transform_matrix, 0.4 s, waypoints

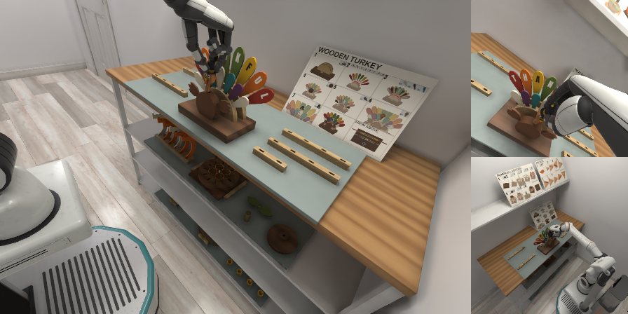R 606 -3 1084, 16 4 -99, 97 16 16, 12, tips 18 60 174, 31 96 181, 3 91 180, -14 57 94, -30 56 85. Base. Camera 245 -550 1297, 54 54 -65, 78 -62 12
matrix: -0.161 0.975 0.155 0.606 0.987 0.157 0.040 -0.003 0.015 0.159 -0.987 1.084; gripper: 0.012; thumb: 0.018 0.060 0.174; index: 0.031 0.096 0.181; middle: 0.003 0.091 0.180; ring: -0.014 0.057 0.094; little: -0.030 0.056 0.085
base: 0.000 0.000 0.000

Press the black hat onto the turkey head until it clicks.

matrix: -0.161 0.975 0.155 0.606 0.987 0.157 0.040 -0.003 0.015 0.160 -0.987 1.078; gripper: 0.000; thumb: 0.019 0.066 0.172; index: 0.030 0.090 0.180; middle: 0.004 0.089 0.179; little: -0.030 0.056 0.084
